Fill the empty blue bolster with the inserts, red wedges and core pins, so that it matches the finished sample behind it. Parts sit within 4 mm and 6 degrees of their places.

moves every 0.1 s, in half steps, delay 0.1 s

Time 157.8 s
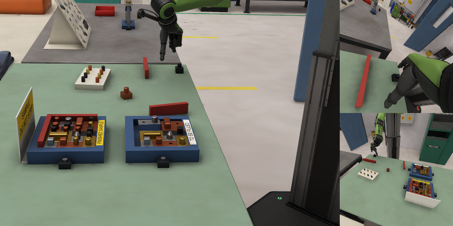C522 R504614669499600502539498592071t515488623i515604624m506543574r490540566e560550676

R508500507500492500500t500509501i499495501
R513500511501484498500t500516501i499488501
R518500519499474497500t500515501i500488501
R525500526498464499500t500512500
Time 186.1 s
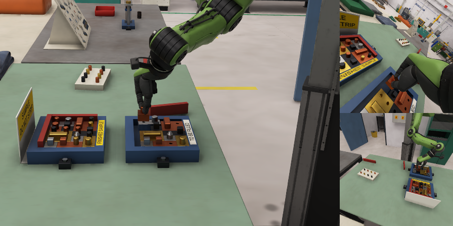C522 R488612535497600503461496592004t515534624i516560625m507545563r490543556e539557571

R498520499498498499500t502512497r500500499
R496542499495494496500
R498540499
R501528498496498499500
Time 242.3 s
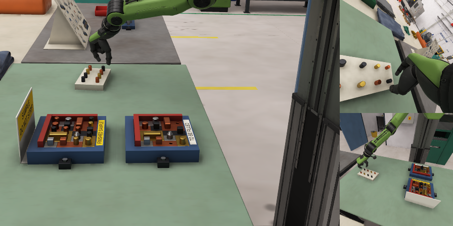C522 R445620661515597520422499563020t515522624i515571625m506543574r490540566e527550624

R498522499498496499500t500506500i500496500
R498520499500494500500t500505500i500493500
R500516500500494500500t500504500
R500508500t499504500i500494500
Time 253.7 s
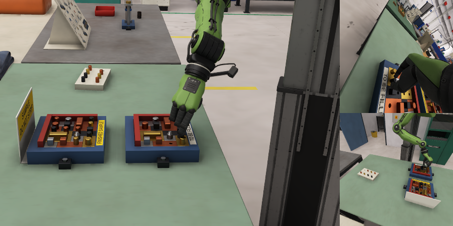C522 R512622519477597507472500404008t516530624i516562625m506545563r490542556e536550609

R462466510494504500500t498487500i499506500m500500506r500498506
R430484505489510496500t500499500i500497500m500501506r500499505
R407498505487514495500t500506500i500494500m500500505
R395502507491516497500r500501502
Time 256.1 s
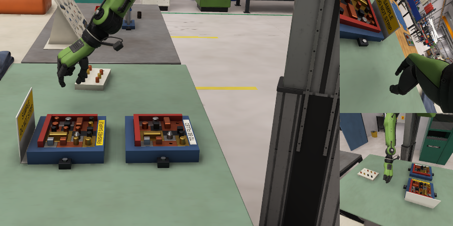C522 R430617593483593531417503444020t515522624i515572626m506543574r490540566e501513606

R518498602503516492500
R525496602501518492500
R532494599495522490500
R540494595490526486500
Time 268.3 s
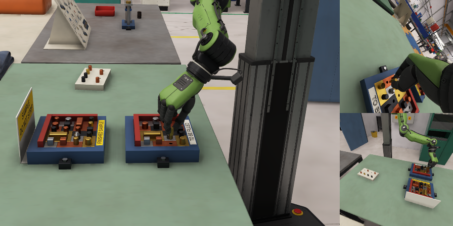C522 R506616512483597518425499434001t515534624i516556626m507545563r490543555e531551592

R500500500
hold
hold
hold
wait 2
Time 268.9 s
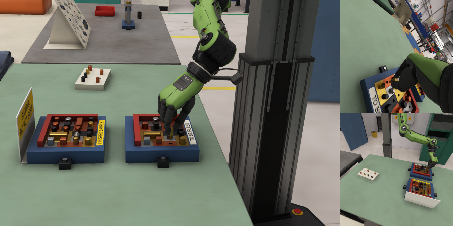C522 R506616511483597518425499434001t515534624i516556626m507545563r490543555e531551592

hold
R503504499500498500500
R503508497
R503508499501498498500
R503508499
R500508500500498500500
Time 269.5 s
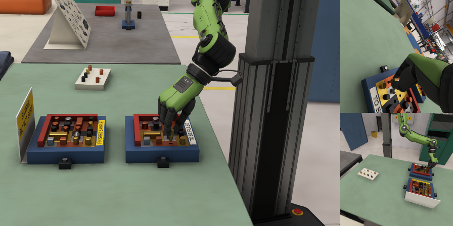C522 R506618511483597518425499433001t515534624i516556626m507545563r490543555e532551591

R500506500500498500500
R500506500500498500500
R500506500
hold
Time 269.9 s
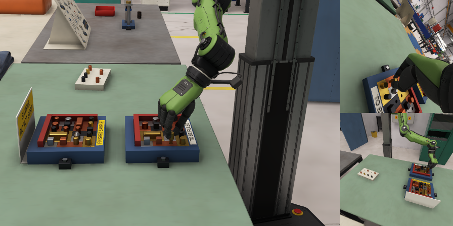C522 R506619511483597518426500432001t515534624i516556626m507545563r490543555e533551591

hold
hold
R500508500500498500500t501507498i501492498
R500516500501496498500t500499500i500499500
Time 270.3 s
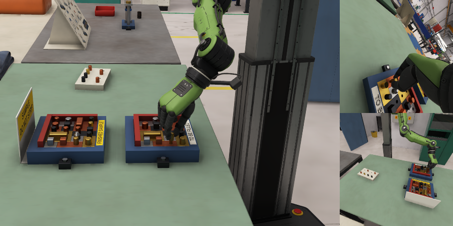C522 R506620511483597518427500432001t515534624i516556626m507545563r490543555e533551591

Rt500498500i500501500
Rt500497500i500502499
Rt500497500i500503500
R499496502t500498500
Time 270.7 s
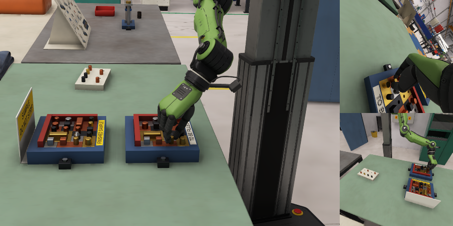C522 R506622511484597518428501431005t515531624i516558626m507545563r490543555e533552591

R502480501499504502500t500501500i499504500m500500502r500499502
R502462501499506504500m500498504r500499505
R500462500499506504500t500501500m500499507r500498508
R500474500501504503500m500500504r500498506
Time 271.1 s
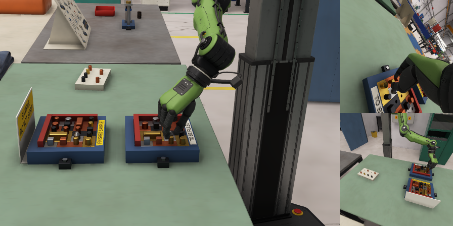C522 R506618511483597518426499433007t515531624i515562626m507544565r490542557e532551592

R500488500m500500502r500499505
Rm500500502r500500503
R500500500500500500500
Rm499500502
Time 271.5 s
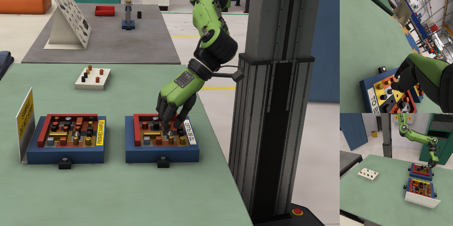C522 R506614511482597518425498434007t515531624i515563626m507543570r490540565e531550592

Rm499500502
Rm500500502
Rm500500502
Rm500500502
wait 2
Rm500501501 B499500497
B496500488
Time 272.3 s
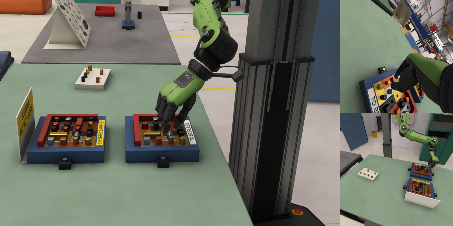C522 R506614511482597518425498434007t515531624i515563626m506543573r490541566e531550592

B491500476
R499498504 B486500463
R497498508 B482501451
B479501441
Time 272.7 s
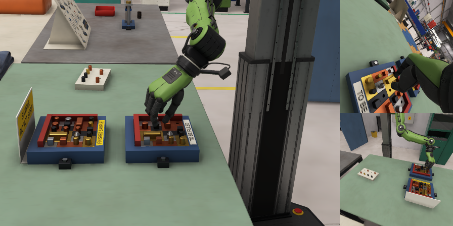C522 R497614521483597520421498439007t515531624i515563626m506544574r490541566e526550601

B476501435
R500498500 B474502429
B473502424
B472502423
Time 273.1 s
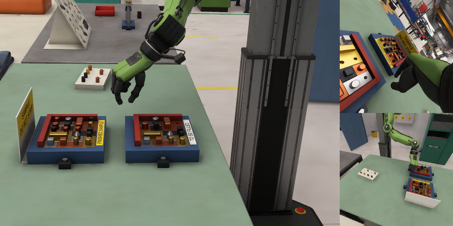C522 R471614557487597522411498455007t515531624i515563626m506544574r490541566e516550629

R501500503 B472502425
B473502427
B475502433
B478502440
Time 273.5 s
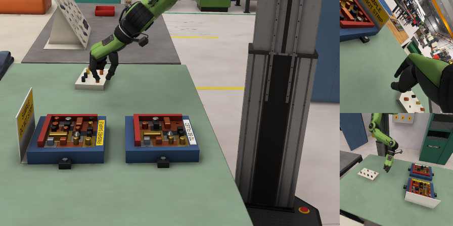C522 R451615605492597525403498477007t515531624i515563626m506544574r490541566e511550664

B481501450
R501498496 B485501461
B490501473
B494501485
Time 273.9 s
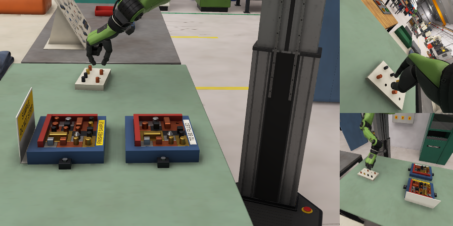C522 R444614639496597525400498493007t515531624i515563626m506544574r490541566e513550688

R500500494
hold
hold
hold
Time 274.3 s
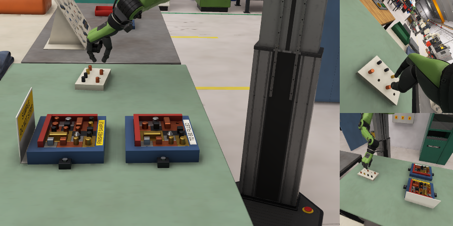C522 R444614645497597525400498495007t515531624i515563626m506544574r490541566e513550692

hold
R487500508500504500500t500496500i500503500 B500500500
R471500515502510501500t500491500i500508500
R459504519502510501500
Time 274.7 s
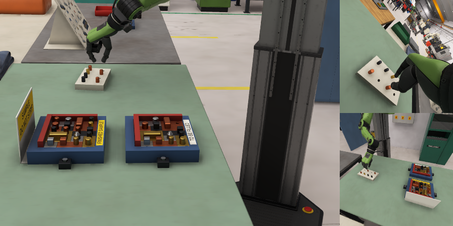C522 R443614645497597526400498497008t515530624i515563625m506544574r490541566e513550691

R456508522500508500500
R468514518
R481520512
R491518507498496499500
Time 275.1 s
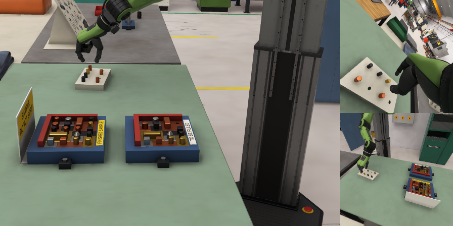C522 R434617649499596526400498503020t515523624i515571626m506544574r490541566e510548687

R497512503
hold
hold
hold
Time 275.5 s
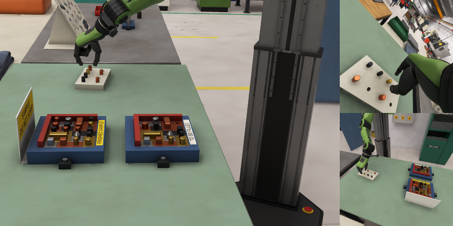C522 R433620650499597526400499501020t515522624i515571626m506544574r490541566e510548685

hold
R500500500
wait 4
R500510500498498499500t501505500i500495500
R500520500
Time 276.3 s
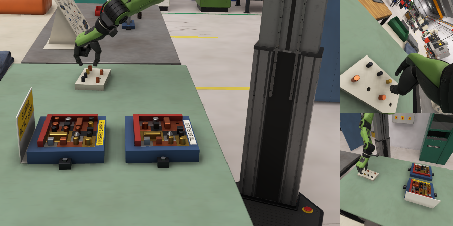C522 R433620650499597526400499501020t515522624i515571626m506544574r490541566e510548685

R500522500499494497500t500504500i500494500
R501522498501492498500t500503501i500494500
R501516498498492499500t500503501i500494500
R500510500t500504500i500494500
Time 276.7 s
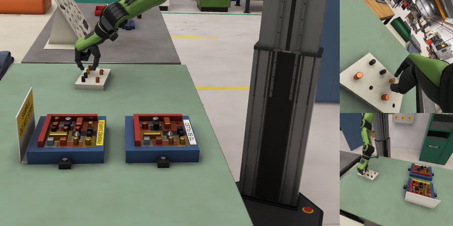C522 R433624650500597525400500497012t515527624i515564626m506544574r490541566e511548683

R501504503500498500500t500506500i501494500
Rt500506500i501494500
Rt500505500i501494500
Rt500502499i500497499
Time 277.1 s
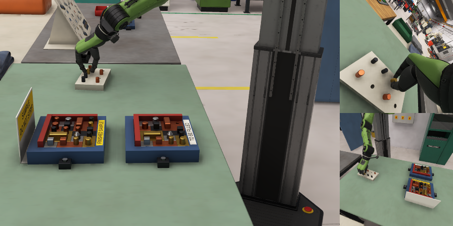C522 R433626650499597524400500495004t515532625i516558626m506544574r490541566e511549683

Rt500506498i501492497m500500499
Rt501512496i502487495m500500497r500500497
Rt501516495i503484494
Rt501515495m500500497r500500497
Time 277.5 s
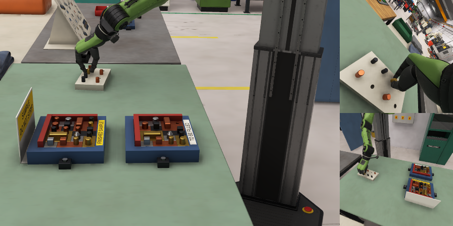C522 R433626650499597524400500495002t515533625i516557626m506544573r490541565e511549683

Rm500500497r500500497
Rm500500497
Rm500500497r500500497
hold
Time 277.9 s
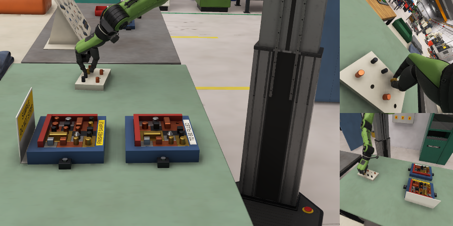C522 R433626650499597524400500495001t515535624i517557626m506544569r490541561e511549683

R501496498i502484494m500500497r500501497
R501480498502506501500
R501460498504514501500
R505446493504514501500m500500497r500501498
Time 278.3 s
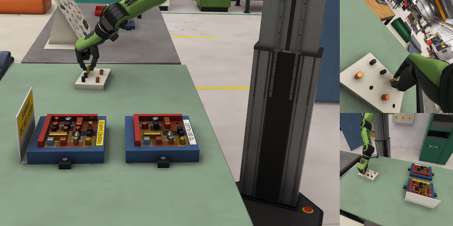C522 R433623650499597525400500498001t515534624i516556626m506544566r490542557e511548684

R510440484504510501500
R521452465502494501500
R535472445500476500500
R547488434501466498500
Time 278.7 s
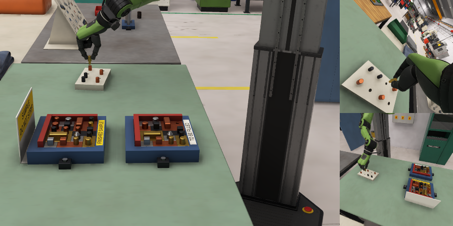C522 R436612645498596527400498498001t515534624i516556626m507544563r490542556e510548686

R552496432499462497500
R559498436499460497500
R563500444501462498500
R556500450498466499500
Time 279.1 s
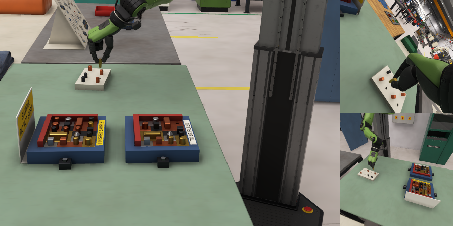C522 R448610631491596526405499470001t515534624i516556626m507544563r490542556e514552688

R547500458498472499500
R532500469498482499500
R520502480498488499500
R509502488
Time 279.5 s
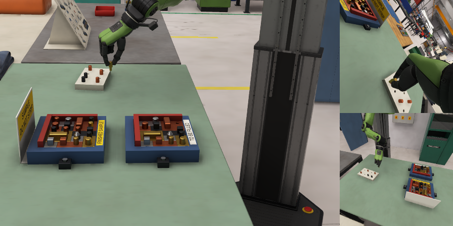C522 R456610623487597523412499453001t515534624i516556626m507544563r490542556e519555689

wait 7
R500500500
hold
hold
B500500501
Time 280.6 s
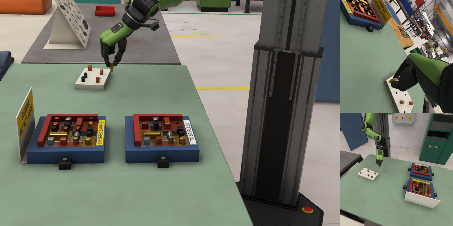C522 R457611622487597522412499452001t515534624i516556626m507544563r490542556e519555689

B502500508
B504500520
R501500496 B507500535
B510500548
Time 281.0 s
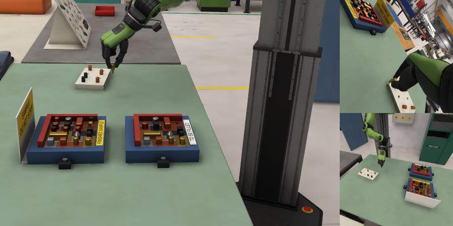C522 R459610615486597521414499448001t515534624i516556626m507544563r490542556e519555685

R500500494 B512501559
B513501566
R503498497 B514501570
B515501571
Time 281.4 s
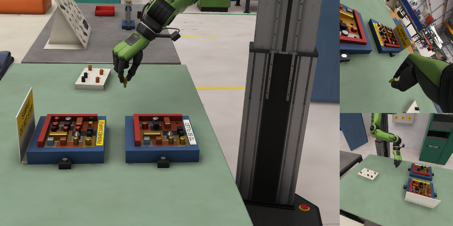C522 R474611581482597519426499433001t515534624i516556626m507544563r490542556e519555664

B515501570
B513501565
R500500500 B511501556
B510501546
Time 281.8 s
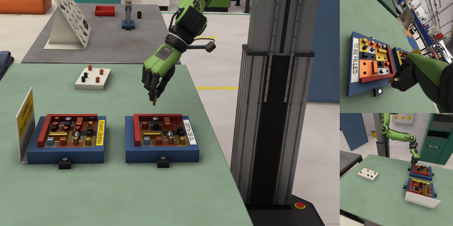C522 R497611548479597515441499419001t515534624i516556626m507544563r490542556e524555638

B507500533
R499500504 B504500519
hold
R499500504
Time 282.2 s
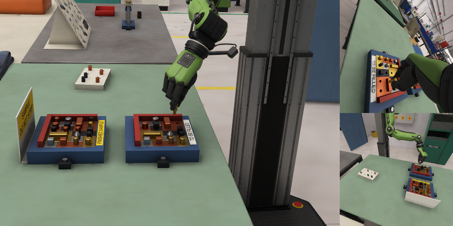C522 R508611536478597513448499414001t515534624i516556626m507544563r490542556e529555625

hold
hold
Rt503514496m500501499r500501500
hold
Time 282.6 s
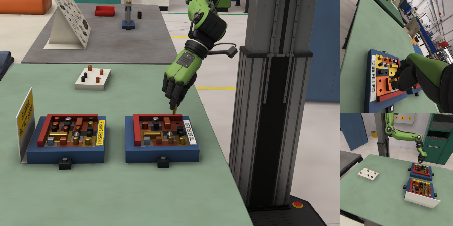C522 R508611537478597513448499415001t515534624i516556626m507544563r490542556e529555626

hold
hold
R512512496501494498500
R520526490501488498500t501515495
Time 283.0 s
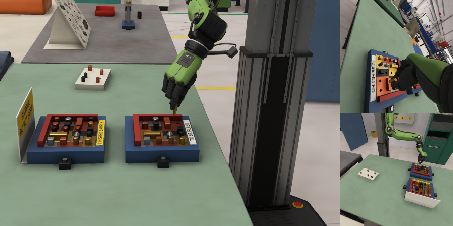C522 R508611536478597512449499414002t516534625i516556626m507545563r490543556e529555626

R516526491501488498500
R508520496
hold
R500504500
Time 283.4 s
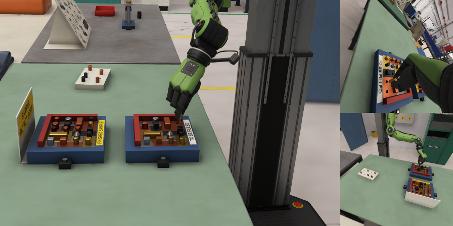C522 R511616535478597512454500411002t516534624i516556626m507545563r490543556e532557625

R500500500
hold
hold
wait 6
R501502498500498500500
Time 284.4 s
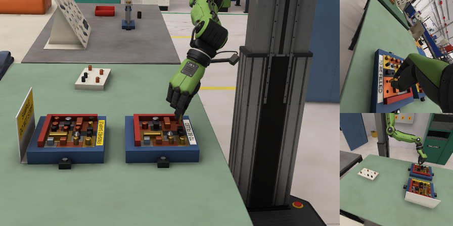C522 R511616535478597511454500411002t516534624i516556626m507545563r490543556e532557625

R499506496t500514495
R501506496
R501506498
R500506500500498500500
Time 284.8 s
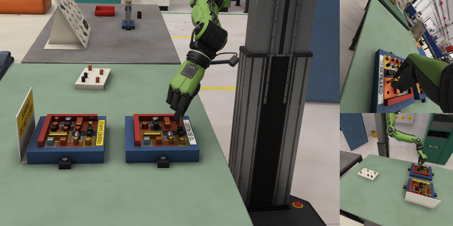C522 R511617534478597511455500411002t515534624i516556626m507545563r490543556e533557624

R500506500
R499508502
R499508502500498500500
R502508501
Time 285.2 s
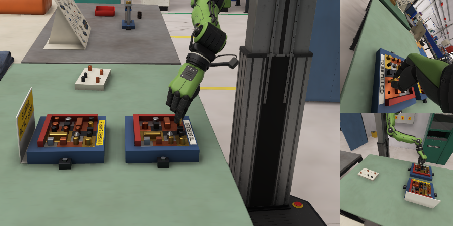C522 R511619534478597511456500410002t515534624i516556626m507545563r490543556e533557624

R502506501
hold
hold
R500500500
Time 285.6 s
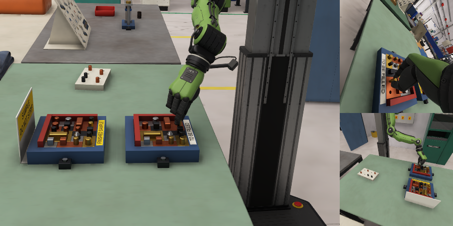C522 R511620534478597511457500410002t515534624i516556626m507545563r490543556e533558624

hold
hold
R500508500500498500500t501511497i502488496
R500516500t500504499i501496499
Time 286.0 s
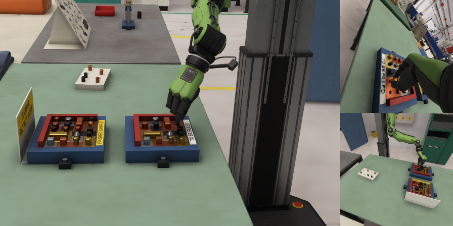C522 R511620534478597511457500410002t515534624i516556626m507545563r490543556e533558624

Rt500499500i500501500
Rt500498500i500502500
R502500501t500497500i499503500
Rt500496500i499503500
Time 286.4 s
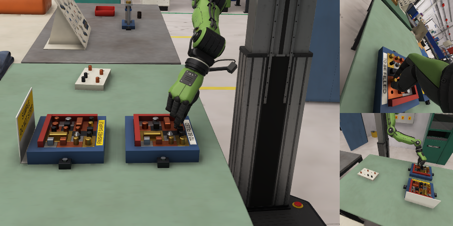C522 R511622534478597511458501409005t515532624i516558626m507545563r490543556e534558624

Rt500497500
Rt500501500i499504500m500500502r500499502
R500500500t500502500i499505500
Rr500499502
Ri499505500m500499501
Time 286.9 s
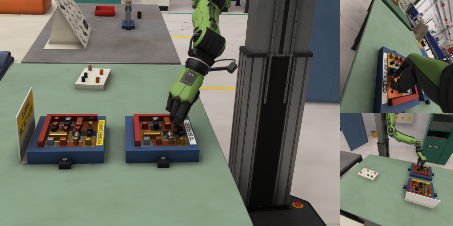C522 R511622535478597511458501409008t515530624i515561626m507545564r490542557e534558624

R500496500t500497500i499507499m500500502r500499502
R497478503499504502500t500492500i500512499m500501503r500499504
R487462508499508504500t500492500m500499506r500499505
R458464523495512507500i500503500m500499504r500499505
